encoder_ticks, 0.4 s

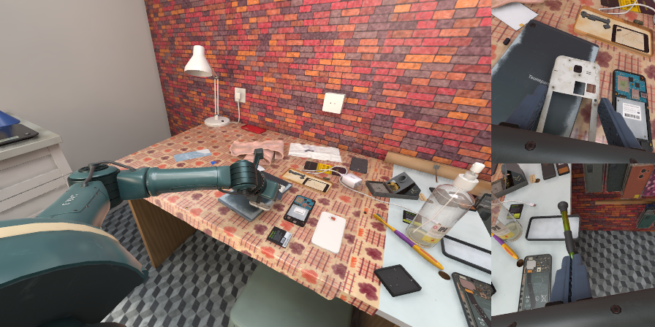R joints 78 74 -76 110 -111 53 29, 549 -330 137, 69 16 -71, 23 -97 0, 1. L joints 61 60 -70 111 -144 63 61, 565 287 46, 71 4 -70, 6 -100 0, 68. Torso joints 253. Base. Head 35 30. Camera 103 52 455, 71 49 -51, 57 -82 0
2941,2894,1189,3305,782,2653,2373,1,2742,2733,1247,3306,413,2767,2746,68,253,0,0,2048,2446,2395

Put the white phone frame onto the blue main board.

2941,2894,1189,3305,782,2653,2373,0,2770,2610,1220,3266,369,2836,2794,64,253,0,0,2048,2446,2395
